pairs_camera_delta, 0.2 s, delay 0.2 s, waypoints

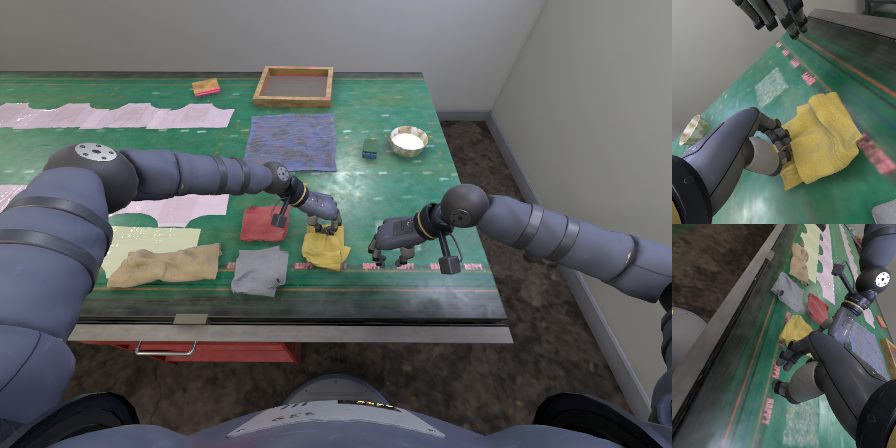R 124 85 621, 8 59 80, -97 -12 19, 20, tips 15 29 124, 23 64 126, 6 64 126, -10 40 66, -21 40 60. L -31 19 762, 2 57 82, -100 1 2, 0, tips 16 -43 121, 23 -57 124, 6 -56 123, -9 -40 60, -21 -39 54. Base. Head 0 55. Camera 1499, 0 -57 -82

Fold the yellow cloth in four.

R: position x=+0 y=-1 z=+0 rotation rx=+0.4 ry=-0.2 rz=-0.3 grip=+1 thumb thumb_x=+0 thumb_y=+0 thumb_z=+0 index index_x=+0 index_y=+0 index_z=+0 middle middle_x=+0 middle_y=+0 middle_z=+0 ring ring_x=+0 ring_y=+0 ring_z=-1 little little_x=+1 little_y=+0 little_z=+0 | L: position x=-4 y=+2 z=+3 rotation rx=-0.2 ry=-0.4 rz=-0.2 thumb thumb_x=+1 thumb_y=-11 thumb_z=-4 index index_x=-1 index_y=+10 index_z=-3 middle middle_x=+0 middle_y=+8 middle_z=-2 ring ring_x=-1 ring_y=-1 ring_z=-2 little little_x=+0 little_y=-1 little_z=-2 | base forward=+0 left=+0 turn_left=+0.0 | head pan=-0.3 tilt=+0.0
